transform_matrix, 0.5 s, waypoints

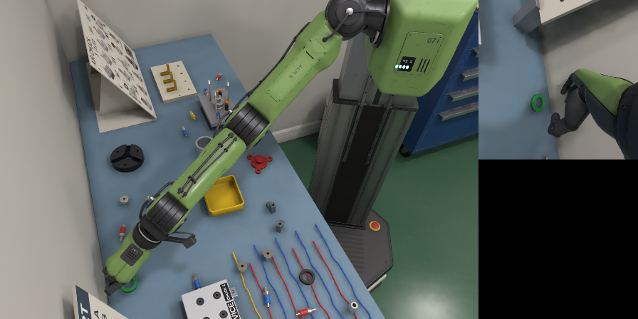R 580 -616 55, -17 -47 -87, 94 -35 0, 30, tips 16 16 107, 16 78 108, 7 43 74, -10 40 66. Base. Camera 939 -285 927, -65 -10 -76, -15 99 1
matrix: 0.309 0.935 -0.172 0.580 0.811 -0.354 -0.466 -0.616 -0.497 0.004 -0.868 0.055; gripper: 0.030; thumb: 0.016 0.016 0.107; index: 0.016 0.078 0.108; middle: 0.007 0.043 0.074; ring: -0.010 0.040 0.066
base: 0.000 0.000 0.000

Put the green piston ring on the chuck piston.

matrix: 0.245 0.959 -0.143 0.583 0.832 -0.283 -0.477 -0.614 -0.497 -0.002 -0.867 -0.001
